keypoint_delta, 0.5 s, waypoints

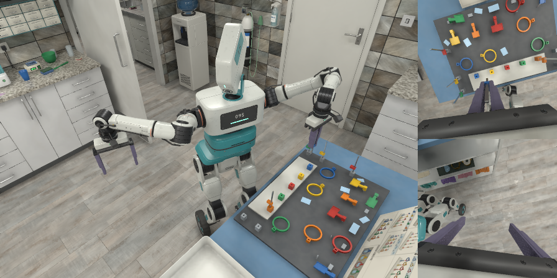R -433 845 846, 0 100 0, -92 0 -38, 128. L 438 839 941, 0 100 0, -79 0 -61, 13. Base. Camera 1079, -3 64 77, 100 5 0

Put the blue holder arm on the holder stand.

R499500502500500499500500499 L499500500510500508490500492 B500500578
